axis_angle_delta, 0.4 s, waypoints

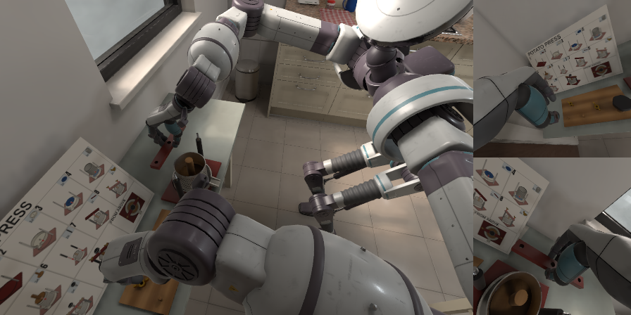R 818 122 164, 2 -1 -100, 97 -23 2, 24, tips 22 36 152, 30 81 154, 6 81 154. L 750 535 235, 1 0 -100, -100 -9 -1, 27, tips 21 -34 153, 29 -81 155, 6 -82 155. Base. Camera 587 640 715, -1 -64 -77, -100 -2 2

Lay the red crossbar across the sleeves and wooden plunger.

right position: -6.4 4.9 6.0; rotation: -0.82 0.00 -0.58 1.0; gripper: 1.0; thumb: 0.2 2.1 -0.6; index: 0.0 -1.3 -0.4; middle: 0.0 -0.8 -0.3
left position: 0.0 0.0 0.0; gripper: 2.7; thumb: 0.0 0.0 0.0; index: 0.0 0.0 0.0
base: 0.0 0.0 0.0
